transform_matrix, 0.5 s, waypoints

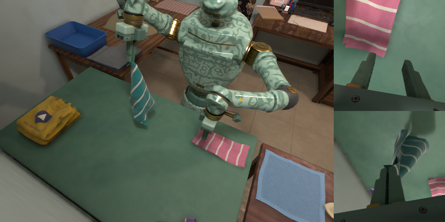R 602 -175 1145, 29 -1 -96, -94 16 -29, 2. L 592 179 902, 0 0 -100, 100 0 0, 44. Base. Camera 1053 218 1541, -57 -29 -77, -49 87 3
right matrix: -0.153 -0.944 0.291 0.602 -0.987 0.158 -0.008 -0.175 -0.039 -0.289 -0.957 1.145; gripper: 0.002
left matrix: -0.002 1.000 0.004 0.592 1.000 0.002 0.004 0.179 0.004 0.004 -1.000 0.902; gripper: 0.044
base: 0.000 0.000 0.000

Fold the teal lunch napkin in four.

right matrix: -0.393 -0.881 0.263 0.604 -0.914 0.406 -0.009 -0.168 -0.099 -0.244 -0.965 1.143; gripper: 0.005
left matrix: -0.002 1.000 0.004 0.592 1.000 0.002 0.004 0.180 0.004 0.004 -1.000 0.902
